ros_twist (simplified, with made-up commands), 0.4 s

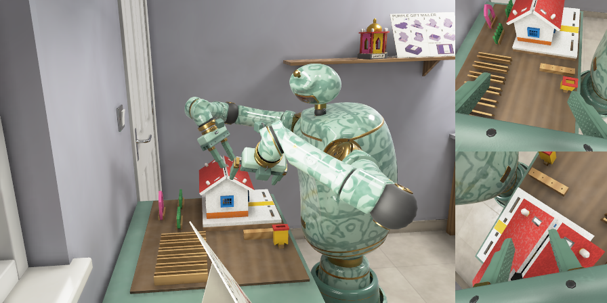R 414 -83 1046, -45 17 -88, 67 71 -21, 49. L 365 234 1092, 17 -70 -69, -98 -4 -20, 110. Base. Camera 515 1301 1479, -7 -96 -28, -100 8 -3

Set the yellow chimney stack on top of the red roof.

right_twist: {linear: {x: -0.115, y: 0.194, z: -0.066}, angular: {x: 0.15, y: -0.22, z: 0.74}}
right_gripper: {position: 0.049}
left_twist: {linear: {x: 0.000, y: 0.000, z: 0.000}, angular: {x: 0.00, y: 0.00, z: 0.00}}
left_gripper: {position: 0.110}
cmd_vel: {linear: {x: 0.000, y: 0.000}, angular: {z: 0.000}}
